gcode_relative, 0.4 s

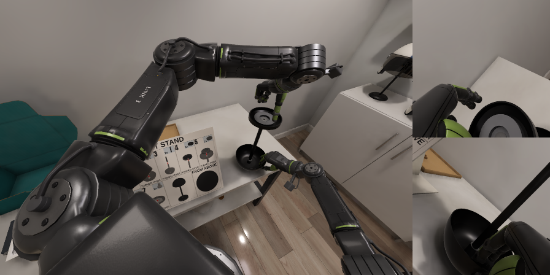R 571 68 49, 9 35 -93, 25 90 37, 0, tips 14 38 125, 23 50 124, 6 52 126, -10 43 56, -22 41 51. L 588 139 350, 1 1 -100, -72 -70 -1, 96, tips 15 11 123, 23 -106 124, 6 -104 126, -10 -40 66, -21 -39 59. Base. Head 37 46. Camera 89 49 673, 55 41 -73, 60 -80 0

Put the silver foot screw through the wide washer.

T1 G91 G1 X0.1 Y-0.5 Z0.0 A0.0 B0.0 C0.0 S0.5
T2 G91 G1 X-6.2 Y37.4 Z7.0 A-3.1 B-0.3 C6.8 S76.5
T2 M100 (thumb) -0.2 -13.3 1.0
T2 M100 (index) -0.1 17.4 1.3
T2 M100 (middle) 0.1 13.1 -0.6
